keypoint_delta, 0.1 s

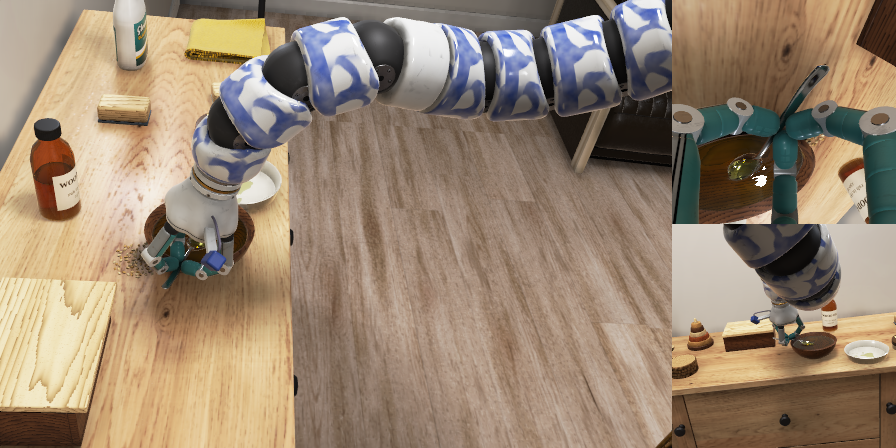R -125 636 652, -31 95 3, -92 -30 25, 6, tips 0 -12 132, 8 6 131, -8 6 131. Camera 688, 8 64 77, 99 -13 0

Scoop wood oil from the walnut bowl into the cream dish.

R496495483507495547514498543t500501500i499499499m500499499
